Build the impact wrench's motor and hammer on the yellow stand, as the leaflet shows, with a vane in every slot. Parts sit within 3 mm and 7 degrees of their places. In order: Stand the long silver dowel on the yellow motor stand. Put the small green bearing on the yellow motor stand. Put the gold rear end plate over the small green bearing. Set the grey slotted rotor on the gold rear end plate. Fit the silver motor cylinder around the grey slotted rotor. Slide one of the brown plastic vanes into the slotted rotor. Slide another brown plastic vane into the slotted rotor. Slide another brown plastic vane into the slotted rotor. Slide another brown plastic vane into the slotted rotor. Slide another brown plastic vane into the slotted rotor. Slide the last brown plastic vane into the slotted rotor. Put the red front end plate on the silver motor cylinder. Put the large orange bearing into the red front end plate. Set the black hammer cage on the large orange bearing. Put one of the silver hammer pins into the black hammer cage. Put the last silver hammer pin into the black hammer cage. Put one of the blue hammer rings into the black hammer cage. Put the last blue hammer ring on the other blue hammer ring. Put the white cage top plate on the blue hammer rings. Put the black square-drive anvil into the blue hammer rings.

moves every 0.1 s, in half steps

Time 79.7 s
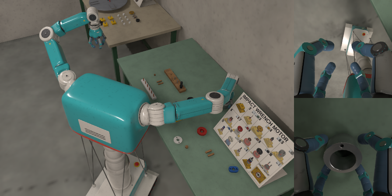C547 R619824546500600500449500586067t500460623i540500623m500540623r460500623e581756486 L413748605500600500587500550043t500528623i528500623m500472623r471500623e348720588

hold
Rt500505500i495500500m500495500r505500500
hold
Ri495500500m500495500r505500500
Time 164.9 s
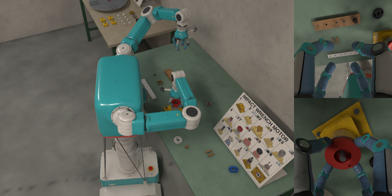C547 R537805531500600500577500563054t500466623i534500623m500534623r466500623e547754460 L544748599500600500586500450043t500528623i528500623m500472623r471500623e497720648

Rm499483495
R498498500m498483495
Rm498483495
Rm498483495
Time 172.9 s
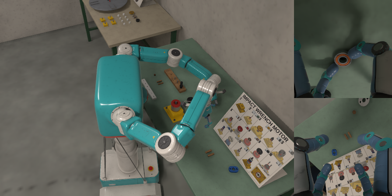C547 R557748450500600500577500563065t500461623i539500623m500539623r461500623e517719395 L594830548501600500582499442025t500520611i595500610m500481611r405500610e535762589

Lt500497500m500505500
Lt500501500m500502499
Lt500499498i499500500m500505496r501500500
Lt500498498i497500503m500506496r503500503
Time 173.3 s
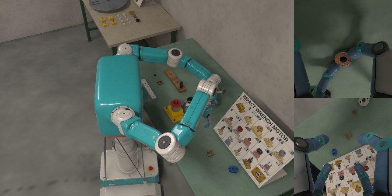C547 R557748450500600500577500563065t500461623i539500623m500539623r461500623e517719395 L594829548501600500582499442023t500520611i595500610m500483611r405500610e535762589

Lt500496498i495500504r505500504
Li496500503r504500503
Li496500503r504500503
Li496500503r504500503
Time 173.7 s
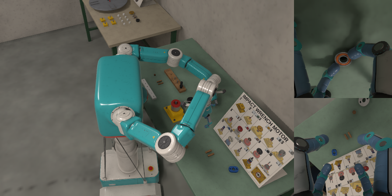C547 R557748450500600500577500563065t500461623i539500623m500539623r461500623e517719395 L594830548501600500582499442023t500519611i589500614m500483611r411500614e535762589

Li495500503r504500503
hold
L498496500
L498486500i497500502r501500500
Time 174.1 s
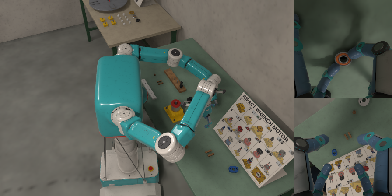C547 R557748450500600500577500563065t500461623i539500623m500539623r461500623e517719395 L594829548501600500582499442023t500519611i584500617m500483611r413500616e535762589

L498472500i496500502
L496448499r501500500
L489430496r504500502
L470428491500502500500i498500501r506500503
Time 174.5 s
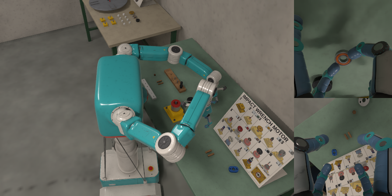C547 R557748450500600500577500563065t500461623i539500623m500539623r461500623e517719395 L593820548501600500582499442023t500519611i580500620m500483611r415500617e536756592

L449436484
L427436478500504502500
L412432473500504502500
L405436470500504502500
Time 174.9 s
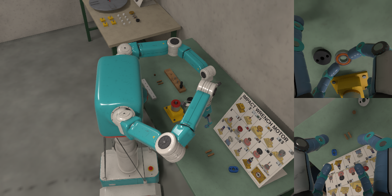C547 R557748450500600500577500563065t500461623i539500623m500539623r461500623e517719395 L579806544501600500580499440023t500519611i579500620m500483611r420500619e535748601

L400442471498506502500
L395452469498506502500
L393460468500506500500
L397470469500506502500
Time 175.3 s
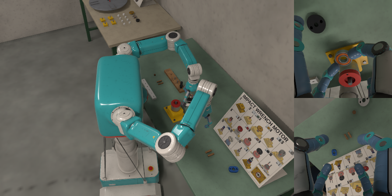C547 R557748450500600500577500563065t500461623i539500623m500539623r461500623e517719395 L557796537501600500577499436022t500519611i579500620m500483611r420500619e533741605

L408478473500504502500
L423486477500504502500
L438496480
L453514486500502502500
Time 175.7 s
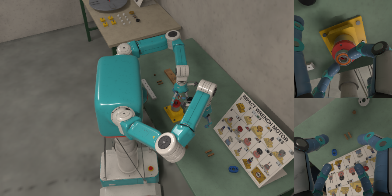C547 R557748450500600500577500563065t500461623i539500623m500539623r461500623e517719395 L540794532501600500575500434022t500519611i579500620m500483611r420500619e533739604

L466528492498502500500
L483528495498502500500
L494520499
L498510500
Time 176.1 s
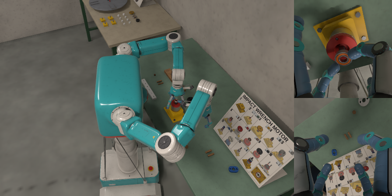C547 R557748450500600500577500563065t500461623i539500623m500539623r461500623e517719395 L536800531500600500575500433022t500519611i579500620m500483611r420500619e534742603

hold
hold
hold
hold
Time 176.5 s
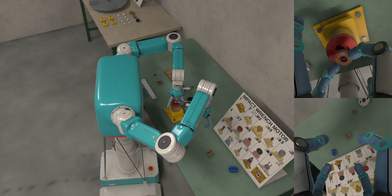C547 R557748450500600500577500563065t500461623i539500623m500539623r461500623e517719395 L536800531500600500575500433022t500519611i579500620m500483611r420500619e534742603

hold
L500498502
L500500502
L498502502
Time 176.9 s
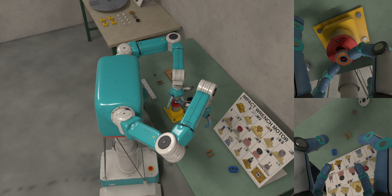C547 R557748450500600500577500563065t500461623i539500623m500539623r461500623e517719395 L536801531500600500575500433022t500519611i579500620m500483611r420500619e534742603

L498502500
L498506500502500500500
L498510500
L498510500
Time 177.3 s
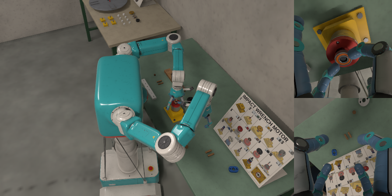C547 R557748450500600500577500563065t500461623i539500623m500539623r461500623e517719395 L536803531500600500575500433022t500519611i579500620m500483611r420500619e534743603

L498506500
L498504500
L498504500e500496500
hold
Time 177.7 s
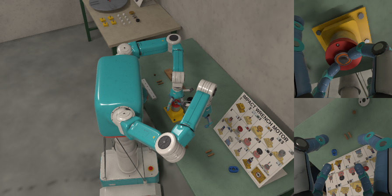C547 R557748450500600500577500563065t500461623i539500623m500539623r461500623e517719395 L536805531500600501575500433022t500519611i579500620m500483611r420500619e534744603

Lt500496497m500504498r501500501
hold
hold
Lt500498499m500502499
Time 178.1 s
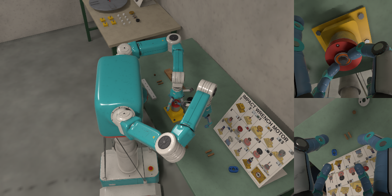C547 R557748450500600500577500563065t500461623i539500623m500539623r461500623e517719395 L536805531500600500575500433022t500519611i579500620m500483611r421500620e534744603

Lt500500501m500501500r500500499
Lt500502501m500499500
Lt500503500m500497500r499500499
Lt500506500i503500498m500493500r496500498
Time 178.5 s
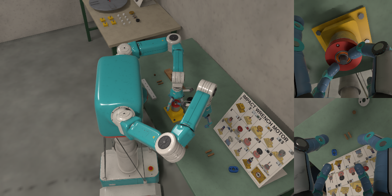C547 R557748450500600500577500563065t500461623i539500623m500539623r461500623e517719395 L536805531500600500575500433025t500520611i579500620m500482611r421500620e534744603

Li510500494m500492500r492500496
Lt500504500i513500492r488500493
Li512500492
Li508500494r491500494
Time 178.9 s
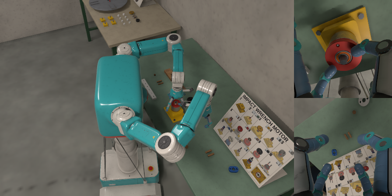C547 R557748450500600500577500563065t500461623i539500623m500539623r461500623e517719395 L536805531500600500575500433036t500525611i589500614m500475611r412500615e534744603

Li505500496r494500495
L498488500
L498476498i502500498r497500498
L498468498
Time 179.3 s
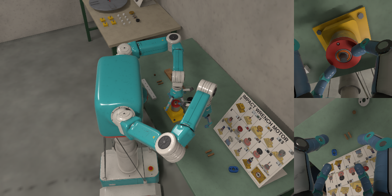C547 R557748450500600500577500563065t500461623i539500623m500539623r461500623e517719395 L536803531500600500575500433038t500526611i596500609m500474611r405500609e534742603

L498468500
L500476500i503500497
Li503500497r499500499
hold
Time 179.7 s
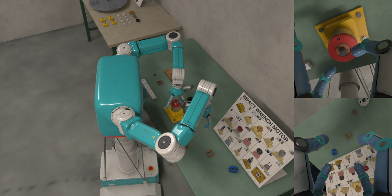C547 R557748450500600500577500563065t500461623i539500623m500539623r461500623e517719395 L536799531500600501575500433038t500526611i594500611m500474611r405500610e534740603

L498496500i503500497
hold
Lt500502502i502500498m500498502r499500499
Lt500511509i497500503m500488509r505500504
Lt500526513i488500508m500471513r513500509
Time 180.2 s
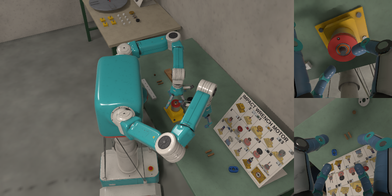C547 R557748450500600500577500563065t500461623i539500623m500539623r461500623e517719395 L536799531500600501575500433044t500529614i593500612m500471614r407500611e534740603

Lt500540510i482500510m500462510r519500511
Li483500509m500465503r516500508
Lt500522499m500477499r509500504
Lt500510498m500489498r502500500
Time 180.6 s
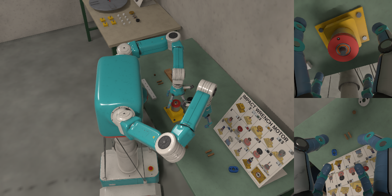C547 R557748450500600500577500563065t500461623i539500623m500539623r461500623e517719395 L536799531500600501575500433123t500568624i575500622m500431624r429500625e534740603

Lr499500498
Lr497500498
L498490500t500491500i491500500m500508500r505500497
L498480500t500487500i487500500m500512500r508500497
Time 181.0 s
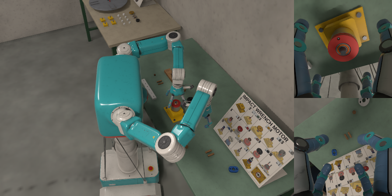C547 R557748450500600500577500563065t500461623i539500623m500539623r461500623e517719395 L536798531500600501575500433126t500571623i571500623m500429623r432500626e534740603

L505470505498498500500i488500500m500512500
L517466515498494500500t500492499i489500499m500510499r504500497
L527478526500492500500t500494500i488500500m500511500r508500499
L536496534502490500500t500495500i488500500m500511500r511500500
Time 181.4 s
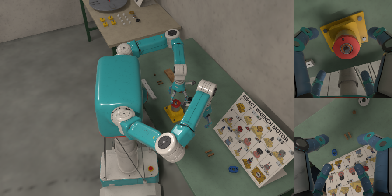C547 R557748450500600500577500563065t500461623i539500623m500539623r461500623e517719395 L540793534500600500577500436100t500557623i556500623m500444623r442500623e533737606

L546516543500486500500t500494500i487500500m500512500r511500500
L558532555500482500500t500493500i488500500m500512500r511500500
L563546562500482500500t500492500i488500500m500512500r511500500
L566556564500482498500t500492500i495500500m500510500r512500500
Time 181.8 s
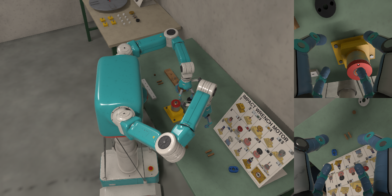C547 R557748450500600500577500563065t500461623i539500623m500539623r461500623e517719395 L551800545500600500584500446078t500550623i541500623m500458623r455500623e531742614

L563562558500482498500t500492500i495500500m500505500r505500500
L556562551502482500500t500492500i497500500m500504500r505500500
L541558540502488500500t500498500i495500500m500505499r505500499
L522556525500494498500t500487497i479500494m500521494r522500494
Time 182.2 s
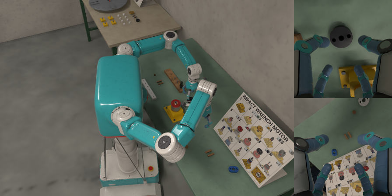C547 R557748450500600500577500563065t500461623i539500623m500539623r461500623e517719395 L564814556499600500590501456063t500541623i537500623m500464623r462500623e529750619

L510544510500496498500t500495500i499500500m500501500r502500500
L503528504t500488498i487500497m500512497r514500497
L500512500t500501501i509500502m500490502r491500502
Lt500502501
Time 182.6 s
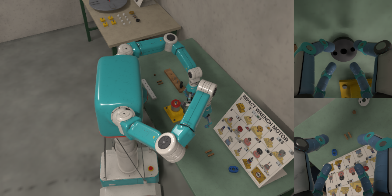C547 R557748450500600500577500563065t500461623i539500623m500539623r461500623e517719395 L565821558500600500591500458044t500531622i526500621m500474621r474500621e529754619

Lm500490502
Li505500501
hold
L498500498500498500500
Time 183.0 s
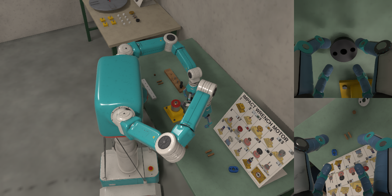C547 R557748450500600500577500563065t500461623i539500623m500539623r461500623e517719395 L565822558500600500591500458057t500535623i535500623m500465623r465500623e529754619

L498504498500492500500
L498512498500490500500
L498518498500492500500
L498518498
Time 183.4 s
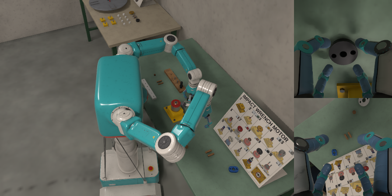C547 R557748450500600500577500563065t500461623i539500623m500539623r461500623e517719395 L565824558500600500593500463057t500535623i535500623m500464623r465500623e529756619

L498512500
L498506500
hold
hold
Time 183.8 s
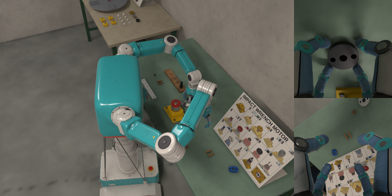C547 R557748450500600500577500563065t500461623i539500623m500539623r461500623e517719395 L565827557500600500593500464057t500535623i535500623m500464623r465500623e529757618

hold
Lt500495500i495500500m500505500r504500500
hold
Lt500495500i495500500m500505500r504500500
Lt500499500i495500500m500505500r504500500
Lt500499500i499500500m500501500r500500501
Lt500494498i493500498m500507498r506500498
Lt500489497i487500496m500513496r513500496
Lt500487496i482500494m500517494r518500494
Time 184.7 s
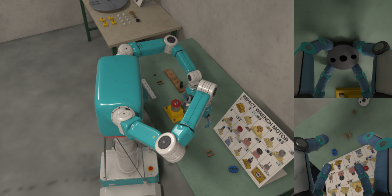C547 R557748450500600500577500563065t500461623i539500623m500539623r461500623e517719395 L565827557500600500593500464047t500530623i529500623m500470623r469500623e529757618

Li483500494m500517494
Lt500488496r516500495
Li484500494
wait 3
L498490500
L498476500
L495454497
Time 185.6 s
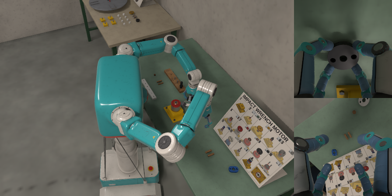C547 R557748450500600500577500563065t500461623i539500623m500539623r461500623e517720395 L565824558500600500593500464047t500530623i529500623m500470623r469500623e529756619

L493432493
L480420481500504498500
L459420464500508500500
L443422449500510500500
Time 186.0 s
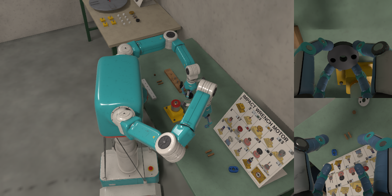C547 R557748450500600500577500563065t500461623i539500623m500539623r461500623e517719395 L559809552500600500592500460047t500530623i529500623m500470623r469500623e530749618

L433422439500512500500
L430424435498512500500e510456462
L433436439500512502500e509456458
L440450445500512502500
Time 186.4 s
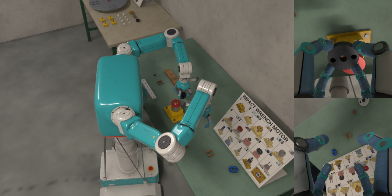C547 R557748450500600500577500563065t500461623i539500623m500539623r461500623e517719395 L545795539500600500588500452047t500530623i529500623m500470623r469500623e532739611

L447464454500510500500
L459484464500506500500
L467508471500506500500
L479522481
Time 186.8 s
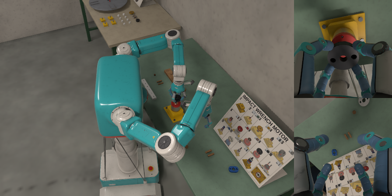C547 R557748450500600500577500563065t500461623i539500623m500539623r461500623e517719395 L537794532500600500585500447047t500530623i529500623m500470623r469500623e533737604

L488522492
L496516499
hold
hold
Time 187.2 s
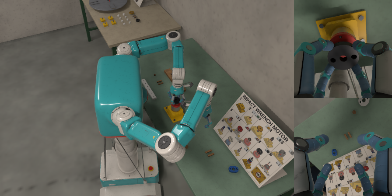C547 R557748450500600500577500563065t500461623i539500623m500539623r461500623e517719395 L536798531500600500585500447047t500530623i529500623m500470623r469500623e534739603

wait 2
L500496500
L500500500
L500502500
L498504500500500498500
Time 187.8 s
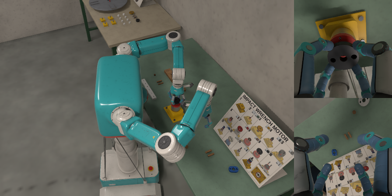C547 R557748450500600500577500563065t500461623i539500623m500539623r461500623e517719395 L537798531500600500585500447047t500530623i529500623m500470623r469500623e534740603

L498504500
L498506500
L498508500m499516495
L498508500m499516495
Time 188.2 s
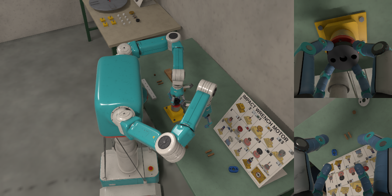C547 R557748450500600500577500563065t500461623i539500623m500539623r461500623e517719395 L537801531501600500585499447047t500530623i529500623m500470623r469500623e534741603

L498506498m499516495
L498502498m499516495
Lm499516495
Lm499516495
Lm498516495
L498498500t500491497i488500496m499513496r513500496
Lt500497499i496500499m500504499r504500499
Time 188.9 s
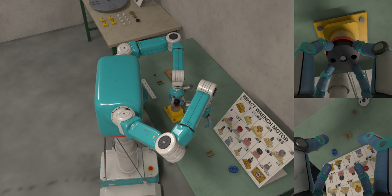C547 R557748450500600500577500563065t500461623i539500623m500539623r461500623e517719395 L536802531501600500585499447049t500531623i530500623m500469623r468500623e534742603

Lt500501500i501500500m500499500r499500500
Lt500502500i502500500m500498500r498500500
R498496500 Lt500503500i503500500m500497500r497500500
Lt500503500i503500500m500496500r497500500
Lt500503500i503500500m500497500r497500500
Lr499500500
L498492500i502500500
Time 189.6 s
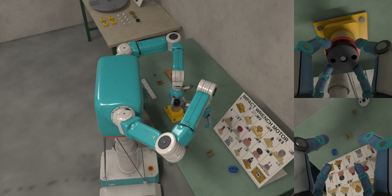C547 R557748450500600500577500563065t500461623i539500623m500539623r461500623e517719395 L536802531501600500585499447057t500535623i534500623m500465623r465500623e534742603

L498482500
L498470502
L501458516
L501454532
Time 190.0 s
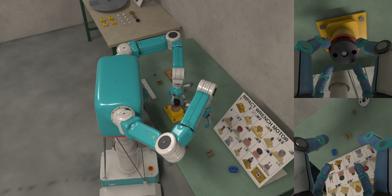C547 R557748450500600500577500563065t500461623i539500623m500539623r461500623e517719395 L537797532501600500585499447057t500535623i535500623m500465623r465500623e533739605

L501470553500498500500
L502492569500496502500
L505508588500494502500
L506516606500494500500
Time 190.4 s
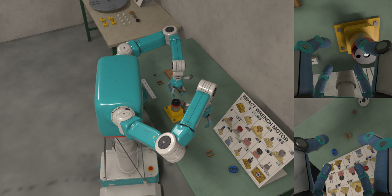C547 R557748450500600500577500563065t500461623i539500623m500539623r461500623e517719395 L537795547501600500586499449057t500535623i535500623m500465623r465500623e528738618

L506520619500492500500
L505520623500492500500
L507518623500494500500
L507518623500494500500
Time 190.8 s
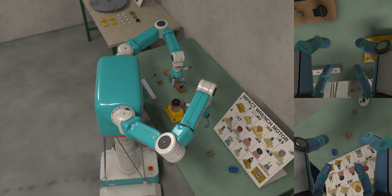C547 R557748450500600500577500563065t500461623i539500623m500539623r461500623e517719395 L539799569501600500589499454057t500535623i535500623m500465623r465500623e514741641

L507520621500492502500e417494573
L506518615e421496560
L505518601502494500500e429498549
L504520583
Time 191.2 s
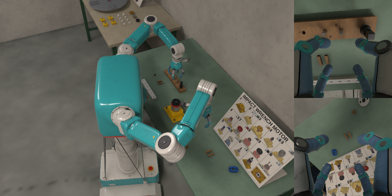C547 R557748450500600500577500563065t500461623i539500623m500539623r461500623e517719395 L540804597500600499591500458057t500535623i535500623m500465623r465500623e497740654

L504532558502496500500
L503540540
L499536520
L497524507
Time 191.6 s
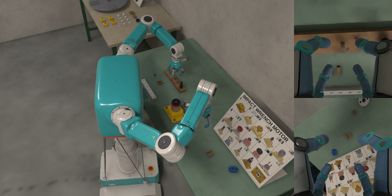C547 R557748450500600500577500563065t500461623i539500623m500539623r461500623e517720395 L541812606500600500592500460057t500535623i535500623m500465623r465500623e492743657

L498512500
hold
hold
hold
L500502498t500491500i492500500m500508500r508500500
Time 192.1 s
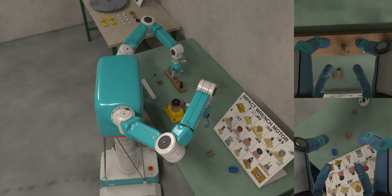C547 R557748450500600500577500563065t500461623i539500623m500539623r461500623e517720395 L541814607500600500592500460057t500535623i535500623m500465623r465500623e492744657

L500512498500498500500t500488500i488500500m500512500r512500500
L498520500t500488500i488500500m500512500r512500500
L498524500t500491500i488500500m500512500r512500500
L498518500i495500500m500505500r505500500
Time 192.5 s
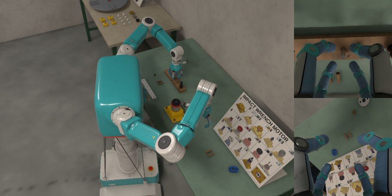C547 R557748450500600500577500563065t500461623i539500623m500539623r461500623e517720395 L541819606500600500592500461033t500523623i524500623m500476623r477500623e493746657

L498512500t500496500i495500500m500505500r505500500
Lt500496498i495500498m500505498r505500498
Lt500490496i486500494m500513494r513500494
Lt500497499i496500499m500504499r503500499
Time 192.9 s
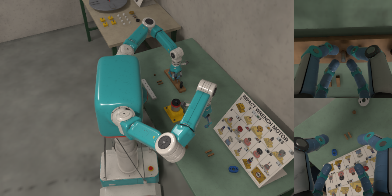C547 R557748450500600500577500563065t500461623i539500623m500539623r461500623e517720395 L541821606500600500592500461019t500516622i516500622m500484621r484500621e493747657

Lt500495498i492500497m500508497r507500497
Lt500501502i502500503m500497503r497500503
Lt500499502i500500503m500500503r499500503
Li501500503m500499503r499500503
Lt500497501i497500501m500503501r502500501
Lt500495500i495500500m500505500r505500500
